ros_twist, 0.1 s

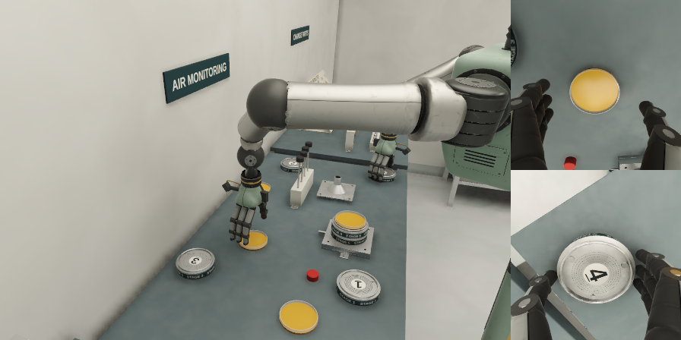R 465 -385 29, 0 1 -100, 1 100 1, 109, tips 0 -65 146, 23 62 147, 0 62 147, -23 62 147. L 552 308 58, 0 0 -100, 22 -98 0, 124, tips 0 72 144, 23 -70 147, 0 -70 146, -23 -70 147. Base. Camera -90 949 681, 63 -65 -43, -72 -70 -1

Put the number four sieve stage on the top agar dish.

right_twist: {linear: {x: 0.000, y: -0.001, z: -0.016}, angular: {x: 0.00, y: 0.00, z: 0.00}}
right_gripper: {position: 0.096}
right_thumb: {thumb_x: 0.000, thumb_y: 0.015, thumb_z: 0.001}
right_index: {index_x: 0.000, index_y: -0.031, index_z: 0.000}
right_middle: {middle_x: 0.000, middle_y: 0.030, middle_z: 0.000}
right_ring: {ring_x: 0.000, ring_y: -0.027, ring_z: 0.000}
left_twist: {linear: {x: 0.000, y: 0.000, z: 0.000}, angular: {x: 0.00, y: 0.00, z: 0.00}}
left_gripper: {position: 0.124}
left_thumb: {thumb_x: 0.000, thumb_y: 0.000, thumb_z: 0.000}
left_index: {index_x: 0.000, index_y: 0.000, index_z: 0.000}
left_middle: {middle_x: 0.000, middle_y: 0.000, middle_z: 0.000}
left_ring: {ring_x: 0.000, ring_y: 0.000, ring_z: 0.000}
cmd_vel: {linear: {x: 0.000, y: 0.000}, angular: {z: 0.00}}
